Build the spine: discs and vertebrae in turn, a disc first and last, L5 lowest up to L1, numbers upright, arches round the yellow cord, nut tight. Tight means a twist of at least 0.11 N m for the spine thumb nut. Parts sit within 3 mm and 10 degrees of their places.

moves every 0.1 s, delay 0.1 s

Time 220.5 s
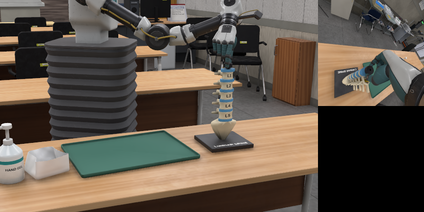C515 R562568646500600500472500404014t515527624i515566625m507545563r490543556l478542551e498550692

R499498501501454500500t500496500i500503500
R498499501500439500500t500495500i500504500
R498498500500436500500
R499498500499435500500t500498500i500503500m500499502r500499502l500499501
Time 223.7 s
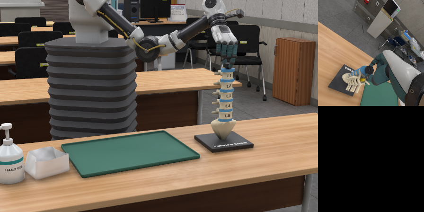C515 R562568646500600500513500401013t515527624i515566625m507544563r490541557l478540552e493556692

R499497502499536500500
hold
hold
hold
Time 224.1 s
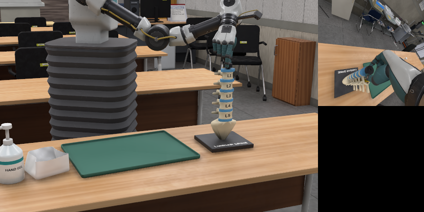C515 R562568646500600499471499404013t515527624i515566625m507545563r490542556l478541551e498550692

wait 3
R500497501
hold
hold
Rt502511497i502489497r500501499
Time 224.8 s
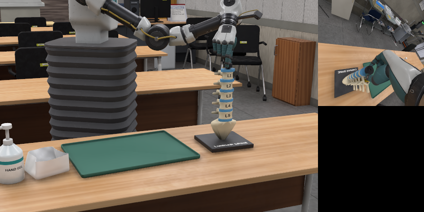C515 R562568646500600500471500404013t515527624i515566625m507545563r490542556l478541551e498550692

R500497502500495500500t501504499i501495499r500501500
R500498502500475500500t500499500i500501500r500499500
R500498502500454500500t500497500i500502500r500499500
R499498501500439500500t500495500i500504500
R498498501500435500500
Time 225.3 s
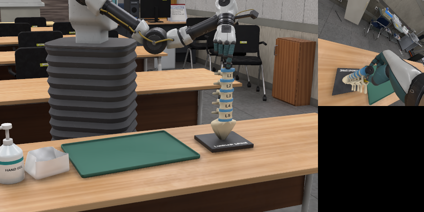C515 R563568646500600500508500400017t515525624i515569625m507545563r490542556l478541551e492559692

R498498500500435500500m500500501r500500501l500500501
R498498501499436500500m500499506r500498503l500500503
R499498501499436500500t500499500i500501500r500499506l500499503
R499499502500436500500m499500506r500499504l501498505
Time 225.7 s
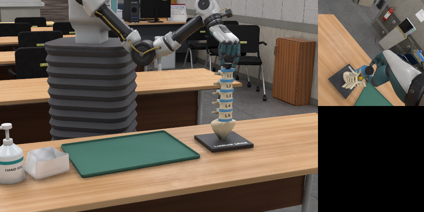C515 R563568646500600500579500439021t515522624i515572625m507544566r491541558l478541553e482567681

R499498501500437500500m499500506r500500503l500499503
R499498501501437500500r500500502l500501503
R499498501501437500500m500500502l500500502
R499499501501436501500t500501500i500498500m500500502r500500504l501499503
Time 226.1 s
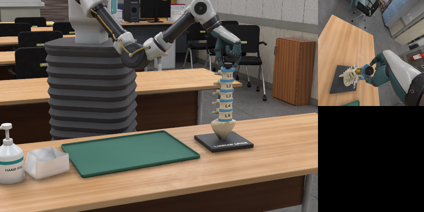C515 R563568646500600499599500515022t515521624i515573625m506543573r491540563l478540557e478562662

R499499500501436501500t501504500i501495500m500500501r500500503l501499502
R499498500501438501500t500501500i500498500m500500501
R498497501501453500500t500504500i500495500
R498497502501475499500i500495500
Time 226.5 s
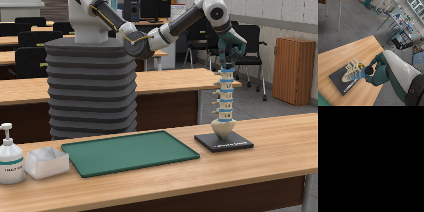C515 R563568646499600500558501581018t515523624i515570625m506543574r491540566l479539559e487548657

R498498501500492500500
Ri500498499
R499498501499514500500t501506499i501494498m500500498r499500498l500500498
R499498501500535500500t501508498i501490497m500500497r500500497
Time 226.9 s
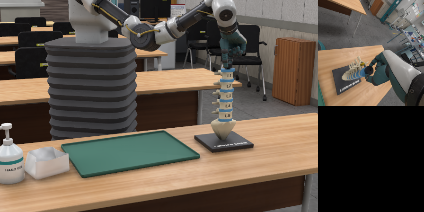C515 R563568646500600500547500588015t515525624i515567625m506543574r490540566l479539559e488547657

R499498501500554500500t501509498m500500497r500500497l501500497
R498498501500563499500t501510498i501491498m500500497r500500497
R499498502500565499500t501510498i501489498m500500497r500500497l501501498
R499498503500564499500t502512497i502487497m500500497r500500497l500500498
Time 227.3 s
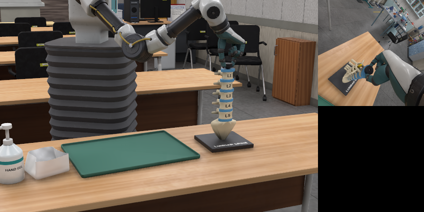C515 R563568646500600500592500540014t515526624i515566625m506543570r490540562l479539556e477561661

R500498502500563500500t502512497i502486496m500500497r500500497l500500498
R500498502500563500500m500500497l500500498
R499498502500564500500m500500497r500501497l500501498
R499498503499565501500t503513497m500500497l500501498
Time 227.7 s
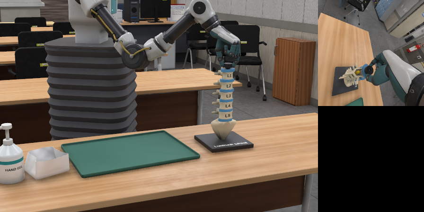C515 R563568646501600501592500462013t514526624i516566625m506543566r490540559l479540553e481567679

R499498503499566501500
R500498503499565501500m500501499r499501499l500501499
R500498502500565501500
R500498502500566501500
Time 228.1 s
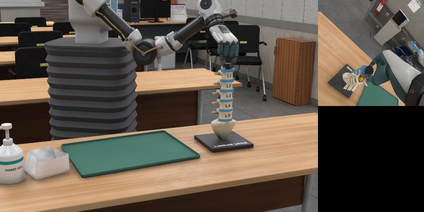C515 R562568646501600500533500406014t514526624i516566625m506544563r490541557l478541552e490560692

R500497502500558501500m500501499r500502499
R500497502499536501500
hold
hold
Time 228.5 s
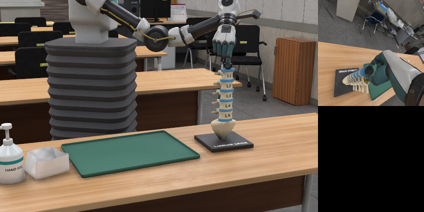C515 R562568646500600499472499404014t513526624i516566625m506545562r490543556l478541551e498550692

hold
Rt504511497i501489497
R500498502500495500500t501505499i500495499
R500498503500475500500t500499500i500501500
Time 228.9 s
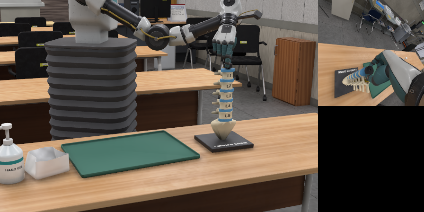C515 R562568646500600500472500404014t514526624i515566625m506545562r490543556l478541551e498550692

R499498503501453500500t500497500i501503500
R499498502500439500500t500495500i501503500
R498498501500436500500t500496500
R498498500499435500500i500501500
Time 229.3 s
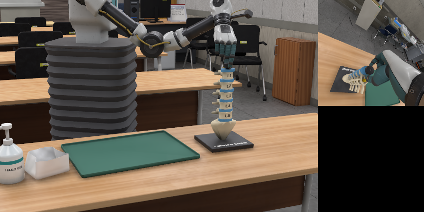C515 R563568646500600501528500404020t513522624i516570625m506545562r490543556l478541551e489562691

R499498500499435500500i500502500m500499504r500498504l500499502
R499498501499435500500t501500500m500498507l501497503
R499499502500436500500i499502500m500499508r500498507l501498505
R499498502500437500500m500500506
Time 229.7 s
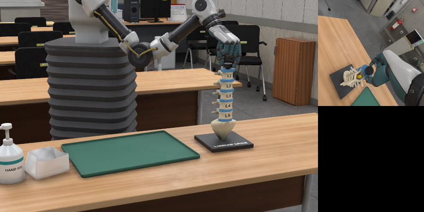C515 R563568646500600499590500456021t514521624i516572625m506543568r490541559l479539554e480567676

R499498501501438501500t501499501m500500505l500499503
R499498501501438501500m500500502r500500502l500500502
R499498500501437501500t501501500i500498500m500500502r500500503l500500503
R499498500501436500500t501505499i501495499r500500502l500501501
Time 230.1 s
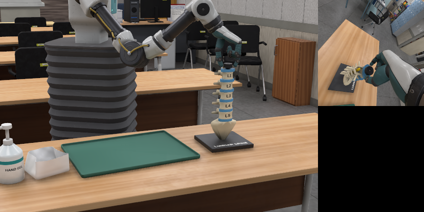C515 R563568646499600499594501534023t515520625i515573625m506543573r490540564l479539558e479559659

R499498500501438500500t500503500i500497500l500500501
R499498501501453500500t500504500i500496500
R499497502501474500500t500503500
R498498502500491500500t500501500i500498500
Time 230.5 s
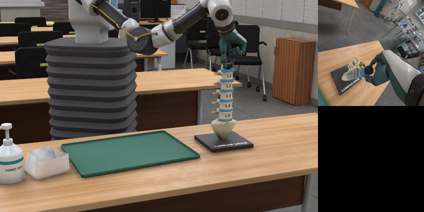C515 R563568646500600500550500587016t515525624i515569625m506543574r490540566l478539559e488546657

Rt500504499i500497499
R498498501500515500500t501509498i501492498m500500497r500500497l501501498
R499498501500536500500t501514497i502488497
R499498501500554500500m500500497r500500497l501501497
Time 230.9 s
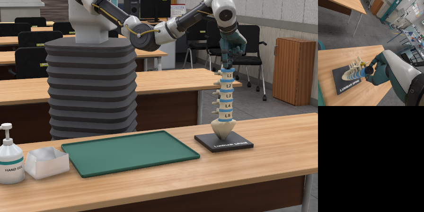C515 R563568646500600500555500584014t515526624i516566625m506543572r490541564l479539558e485550657

R499498502500562499500t501514497i501488497m500500497r500500497
R499498502500564499500i501487497m500500497l500500498
R499498502500565499500m500500497r500500497l500500498
R500498502500563500500m500500497l500500498
